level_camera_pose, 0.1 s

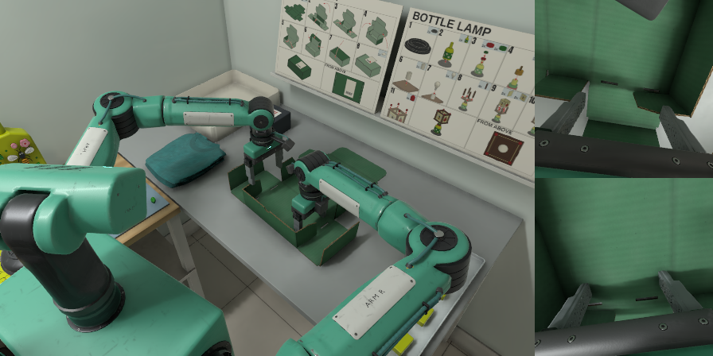R 81 823 703, 0 100 0, 72 0 69, 90. L -46 753 851, 1 100 0, -76 0 -65, 99. Base. Camera 837, -4 67 74, 100 5 0
R520706426500600500572500569090 L489688463501600500424500435099 B500500500

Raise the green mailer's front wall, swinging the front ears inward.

R520710425500600500572500569090 L488691463502600501425502434100
